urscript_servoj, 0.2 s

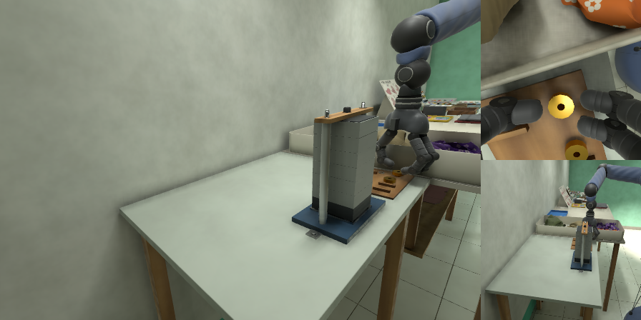R joints 119 80 -136 134 -74 -8 10, 461 -473 25, 0 0 -100, -66 75 0, 36, tips 0 -30 159, 15 28 160, -15 29 160. Torso joints 660. Camera 657 305 286, 34 -90 -29, -94 -33 -6
servoj([2.0836, 1.3881, -2.3652, 2.3388, -1.2970, -0.1390, 0.1772])
rq_move(195)
set_thumb([0.000, -0.030, 0.159])
set_index([0.015, 0.028, 0.160])
set_middle([-0.015, 0.029, 0.160])
set_torso([0.660])

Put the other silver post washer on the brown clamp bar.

servoj([2.0272, 1.3940, -2.3177, 2.3324, -1.2963, -0.1508, 0.1611])
set_middle([-0.015, 0.028, 0.160])
set_torso([0.659])
